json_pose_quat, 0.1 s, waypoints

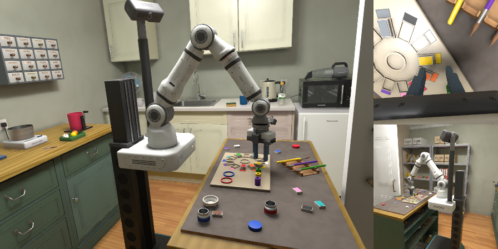R 528 1 76, 0 0 -100, 89 -46 0, 37. Base. Camera 586 -1019 486, -35 91 -24, 94 34 -7
{"arm": {"position": [0.528, 0.001, 0.076], "rotation": [0.002, -0.856, -0.517, -0.001], "gripper": 0.037}, "base": [0.000, 0.000, 0.000]}

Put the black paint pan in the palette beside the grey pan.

{"arm": {"position": [0.575, -0.079, 0.083], "rotation": [0.003, -0.834, -0.551, 0.000], "gripper": 0.046}, "base": [0.001, 0.000, -0.001]}
